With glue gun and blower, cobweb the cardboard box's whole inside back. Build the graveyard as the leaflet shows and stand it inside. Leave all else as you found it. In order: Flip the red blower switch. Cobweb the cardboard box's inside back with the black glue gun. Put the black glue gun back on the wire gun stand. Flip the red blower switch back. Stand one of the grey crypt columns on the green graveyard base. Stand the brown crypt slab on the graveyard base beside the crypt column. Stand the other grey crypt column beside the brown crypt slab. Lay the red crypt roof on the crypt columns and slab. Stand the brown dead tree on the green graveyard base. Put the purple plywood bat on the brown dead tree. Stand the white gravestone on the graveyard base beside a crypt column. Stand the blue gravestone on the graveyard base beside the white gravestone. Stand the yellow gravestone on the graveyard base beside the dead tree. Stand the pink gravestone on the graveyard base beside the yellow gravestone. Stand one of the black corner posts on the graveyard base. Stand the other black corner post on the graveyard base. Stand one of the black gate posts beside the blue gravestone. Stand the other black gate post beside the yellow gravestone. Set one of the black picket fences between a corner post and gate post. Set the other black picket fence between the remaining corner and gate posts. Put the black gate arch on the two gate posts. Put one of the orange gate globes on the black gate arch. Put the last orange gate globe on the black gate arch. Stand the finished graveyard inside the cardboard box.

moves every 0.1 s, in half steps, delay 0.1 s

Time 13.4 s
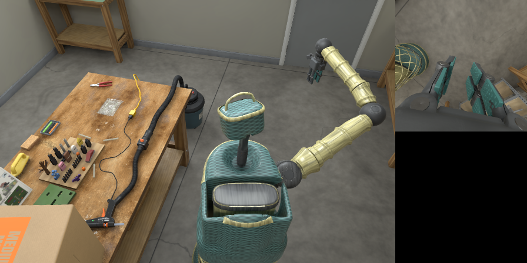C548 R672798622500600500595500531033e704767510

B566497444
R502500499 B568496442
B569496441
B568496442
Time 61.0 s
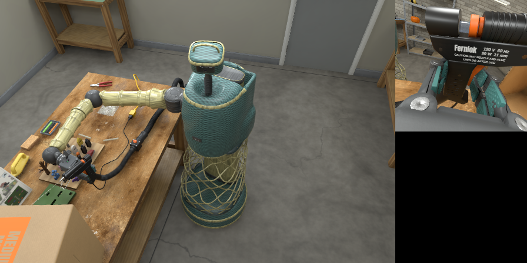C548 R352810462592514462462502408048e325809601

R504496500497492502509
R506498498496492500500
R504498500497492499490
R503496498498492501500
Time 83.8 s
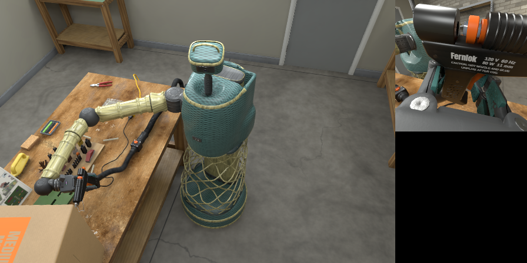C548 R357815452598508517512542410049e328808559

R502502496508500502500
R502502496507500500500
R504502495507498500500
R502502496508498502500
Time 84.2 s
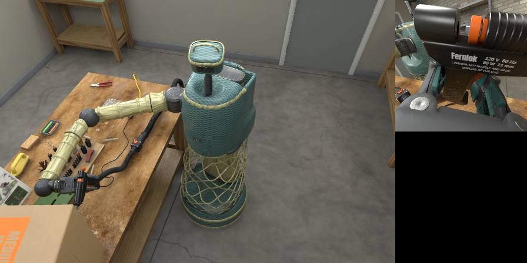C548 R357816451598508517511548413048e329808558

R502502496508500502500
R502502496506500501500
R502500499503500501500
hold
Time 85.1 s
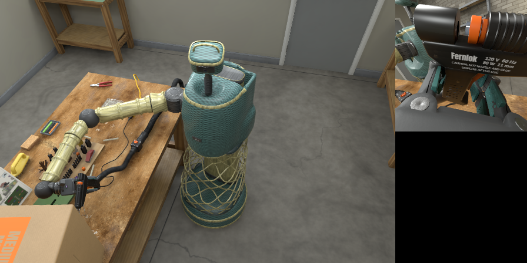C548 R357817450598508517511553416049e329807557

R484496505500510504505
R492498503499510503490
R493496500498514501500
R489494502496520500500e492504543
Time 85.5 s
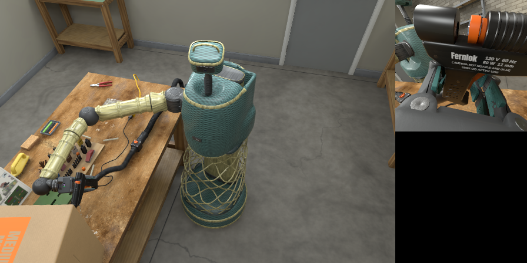C548 R354817451599510511504554416047e328807561

R487494509494524502500e490508554
R485494510494524502500
R485492507494524502509
R488492508494526502500
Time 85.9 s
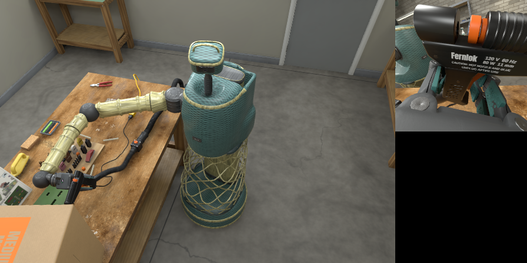C548 R350816452599511493488551415048e326807574

R488494508494526502504
R488496508497522502490
R492496505498518501500
R495496503498514501500
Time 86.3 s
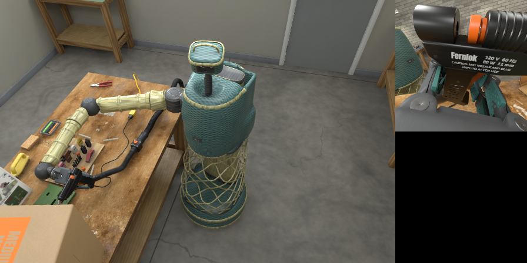C548 R348816453597511477474548416047e325807582

R498496504
R499498503500504500500
R502498499500502500509
R502498499
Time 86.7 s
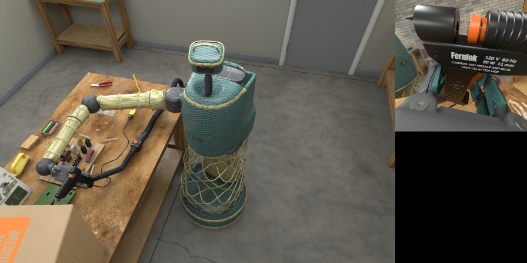C548 R347816454595511470468548418047e324807587

R502496499500500500500
R502498499502500499490
hold
R502498499
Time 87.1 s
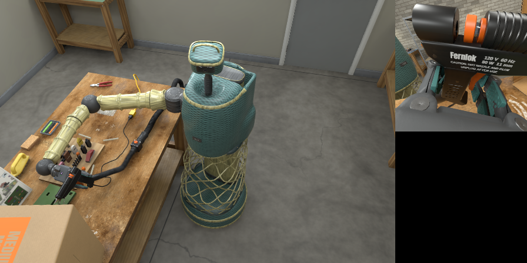C548 R347816453595511470468549419049e324807587

hold
hold
hold
R503498501500500500490
hold
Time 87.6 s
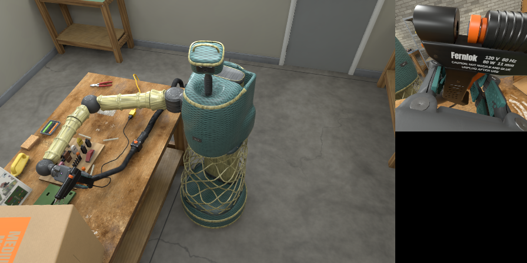C548 R347816453595511470469550419047e325807587

hold
R503496501498502501500
R504496502498506504500
R503496505496512505500
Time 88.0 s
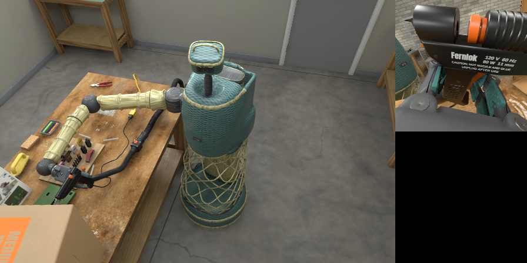C548 R347816453594511469467549419047e324807588

R504494509494516506500
R506494513493520507500
R509494513491526508500
R508494516489530509500
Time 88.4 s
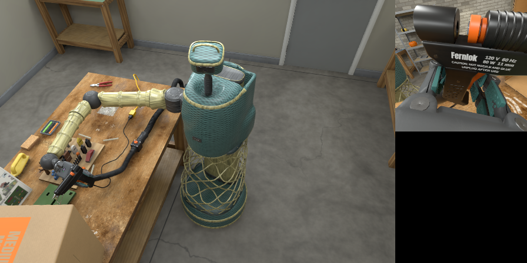C548 R348815455589514456455545423047e325806596

R509494518488534510500
R509492518488534510500
R508492519488534510500
R508492516488534510500
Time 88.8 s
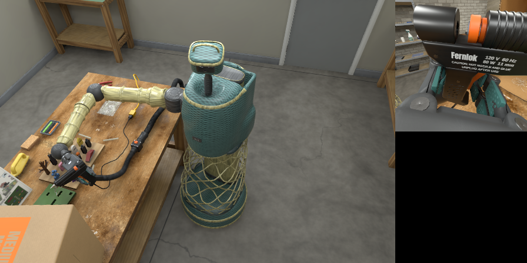C548 R349815459572515433432533435047e327806617

R508492516488534510500
R508492516489534512500
R508492516488534510500
R508494516488534510500
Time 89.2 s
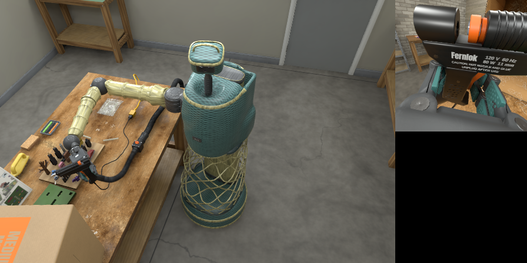C548 R350814462555514418417524449047e330806628

R507496515488530508500
R506496513490524507500
R505496508492520505500
R505494504494514506500
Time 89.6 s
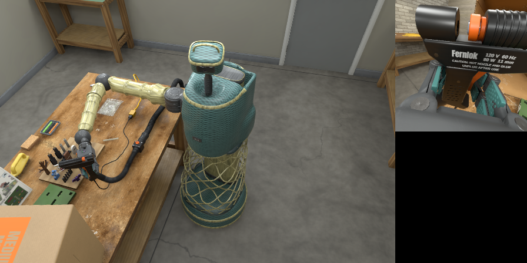C548 R351813466535510407407516467047e334806640

R507494503495508503500
R503496501497504502500
hold
hold
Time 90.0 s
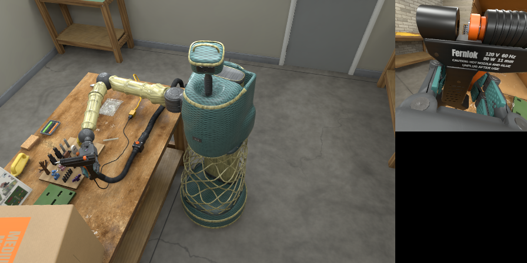C548 R352813466531510406406514470047e335806641

hold
R504498495503502501500
R506504491508502502500
R510510486514502503500
R512514485518504505500
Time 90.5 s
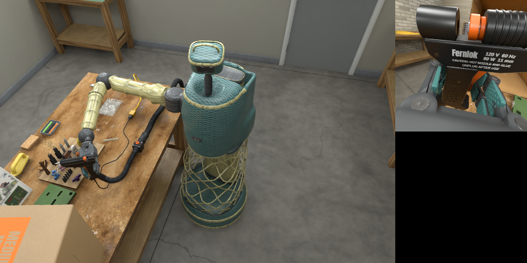C548 R352814466531513406405515471047e335806641

R512518482524504504500
R512522478529506505500
R513526475532506505500
R514526474535506506500
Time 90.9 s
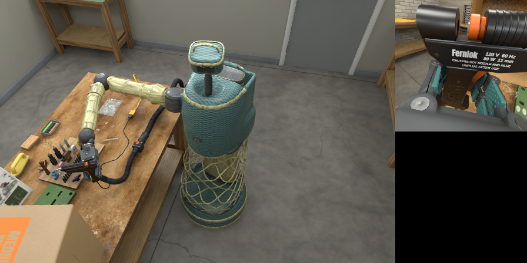C548 R355819461527533410404518478047e332802632

R514526474538506507500
R514528474538506507500
R515528476538506507500
R516528477538506507500
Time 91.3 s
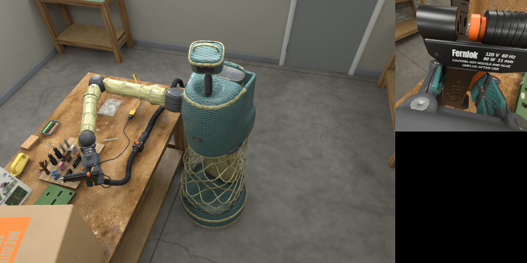C548 R357825456522554419403519486047e329797622

R518526476538506507500
R517526475537506505500
R515526476538504504500
R515526476539504505500
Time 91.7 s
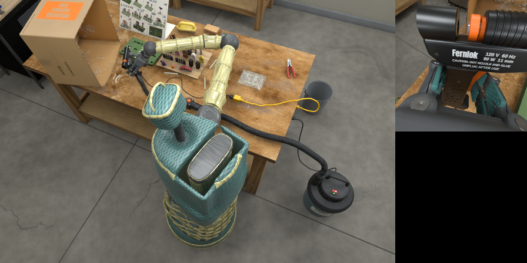C560 R368863577434575494511518598047e526821587

R474526489501504462500
R474526486501506462500
R474524486501506462500
R474524489501504462500
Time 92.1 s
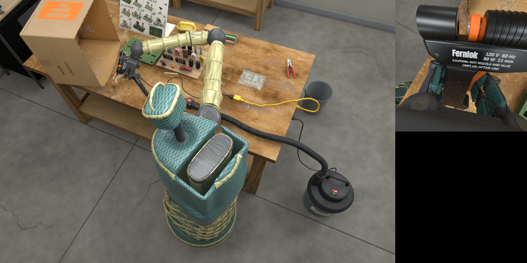C560 R362870575462592495521514597047e501810589

R474526489501504465500e398476497
R477528489500504467500
R481534490500504470500
R485540492501504477500
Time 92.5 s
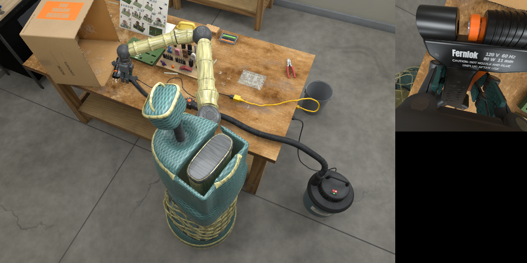C560 R357877573487599495527508596047e481805588

R489546494501502486500
R495550497e476522503
R500548500
R503544500
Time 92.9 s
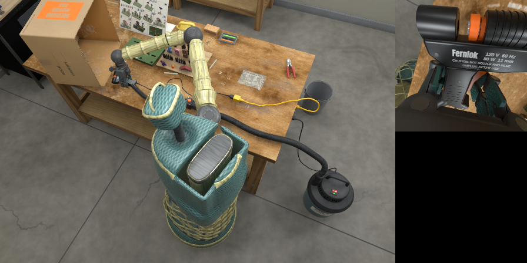C560 R355888572496600495529506596047e475809588

R501532499
R500524497
R499518499
R500512500
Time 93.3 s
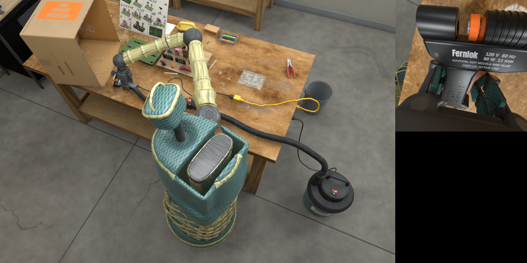C560 R355894572496600495529506596047e474810589

R501508499501500499510
R503502497503500500504
R500498497501500501506
R499496499501500501497
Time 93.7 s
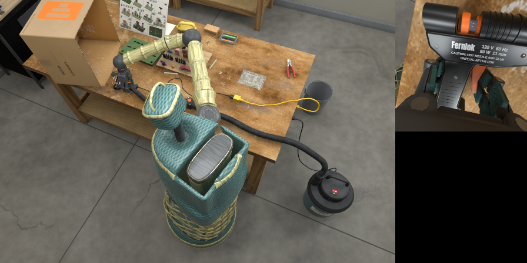C560 R355897572497600495529506596055e473811588

R499496499501500501508
hold
hold
hold
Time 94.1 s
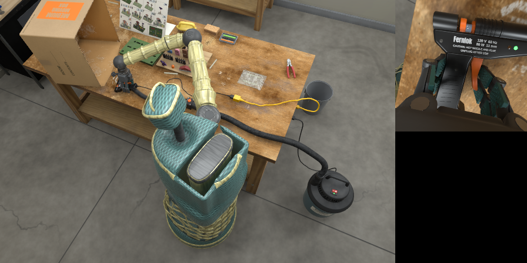C560 R355897572496600496529505596062e473811588

R500496500500500500503
Re501506501
R501498499500500500503
hold
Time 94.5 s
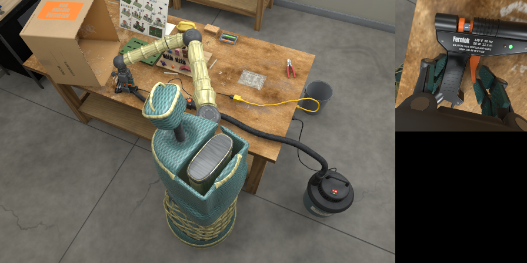C560 R355896572496600496529505596065e473811589

R501500499499500499516
R499500499
R499500499
hold
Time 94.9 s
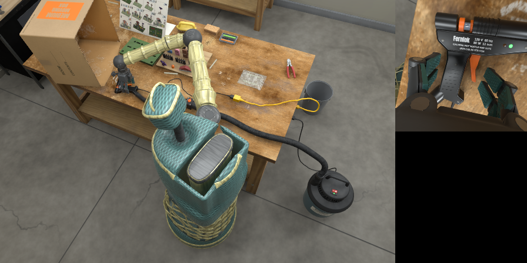C560 R355896572497600495529506596084e473811589

hold
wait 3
R500492500
R500484500
R499472499
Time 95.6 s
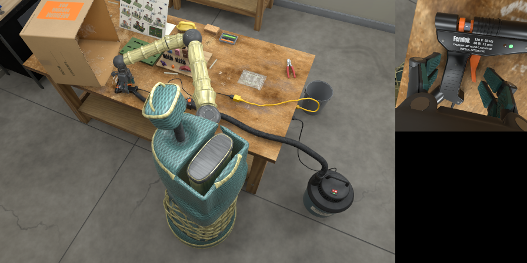C560 R355896572497600495529506596084e473811589

R500460497
R500446497e507480496
R501434499e510480496
R505426506e514476495
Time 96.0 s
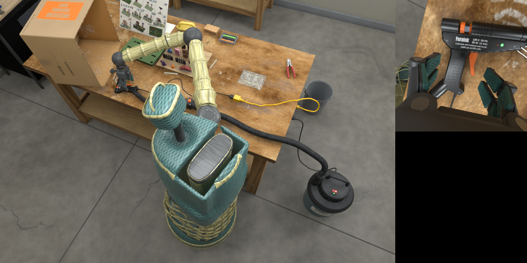C560 R355886572497600495529506596084e475807588

R512424511500502500495e520472495
R524430518501504499500e530478497
R535434527501504499494
R549444540501504499500
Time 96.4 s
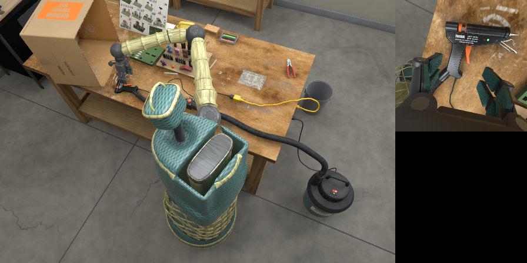C560 R359871575497600496530505595076e482801587

R558448550501506499494
R566456556501506499500e565500501
R573460561501508499495e568508501
R576462564500508497500e571506498
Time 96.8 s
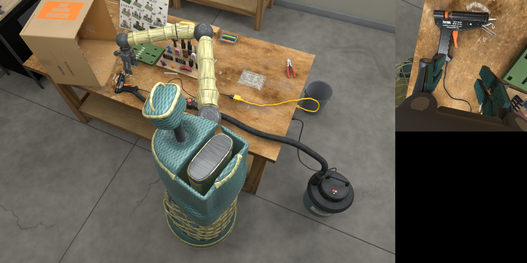C560 R372860587497600497535504594065e496801587

R574460562500508497494e564504496
R574460562503508497500e563504495
R574460562503508497494e561506493
R574460562501508499500e556508493
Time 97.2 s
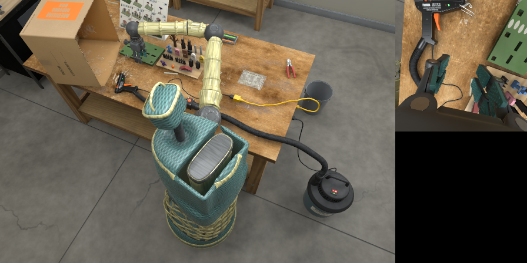C560 R388851601498600498540503592052e511802586

R576462564503506497495e551506492
R574462562503506497500e549506491
R572460562503508497495e541508492
R568460558501508499500e536504492
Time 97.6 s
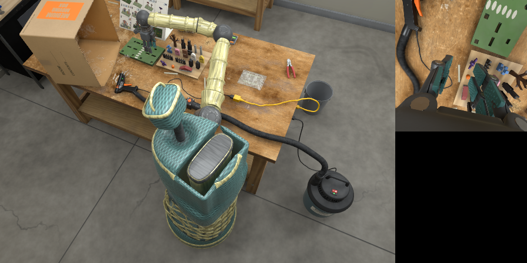C560 R403844613498600499544502590043e520803585

R562466552500506497497e532506493
R550472541503506497500
R536480532
R524486521501502499500
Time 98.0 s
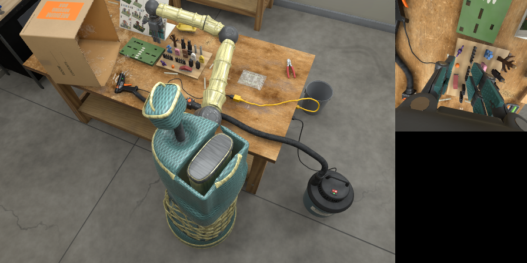C560 R416837624499600500549501587035e527805583

R515488514
hold
hold
hold
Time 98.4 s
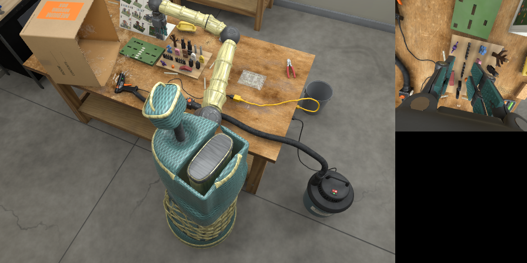C560 R420835628499600500550500587035e529805583

hold
hold
B499500496
B497500490
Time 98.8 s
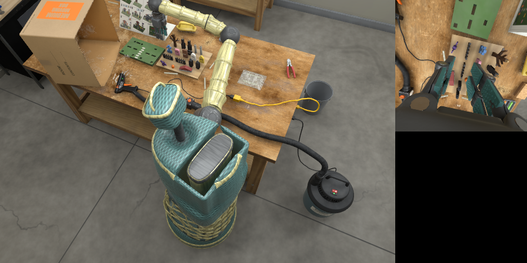C560 R421835628500600500550500587035e529805582

B495500483
B494500476
R504498499500502500500 B492500468
B490500462
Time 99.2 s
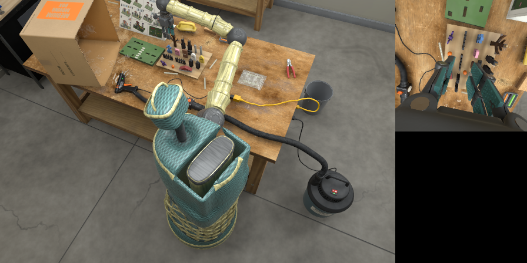C560 R435835629500600500555500584035e538805579

B488501455
B486501449
R503498497 B485501444
B483501439
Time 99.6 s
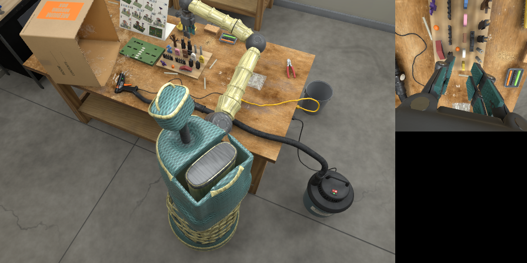C560 R477835628500600500568500573035e572805559

B482501434
B481501430
B480501425
B479502422
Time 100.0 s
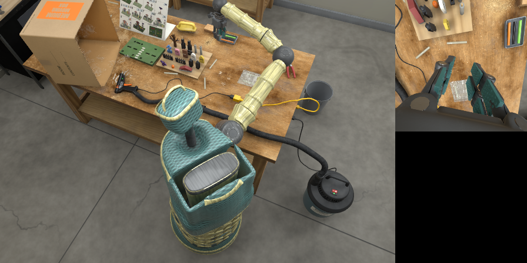C560 R521835618500600500580500560035e599805538

R500496497 B478502419
B478502418
R497498497 B477502417
B477502416
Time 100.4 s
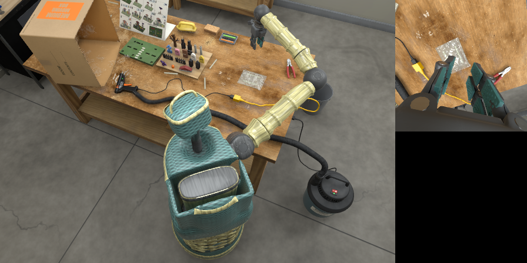C560 R578835593500600500592500538035e633805496

B477502416
B477502416
B478502418
B478502418
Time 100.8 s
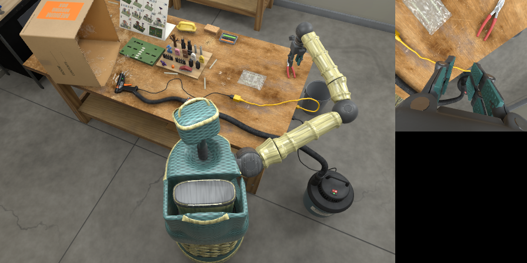C560 R629835552499600500599500514035e656805446

B479502421
B479502424
B480502429
R490498504 B481502432
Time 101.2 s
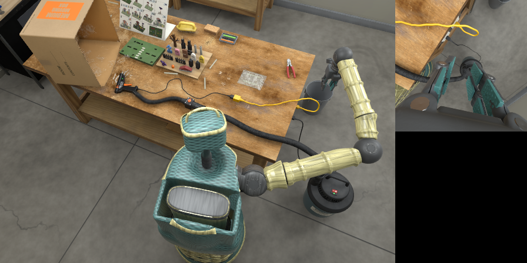C560 R668835498500600501599500487035e667804382

B483502437
B485502442
B486501447
R496500504 B487501452
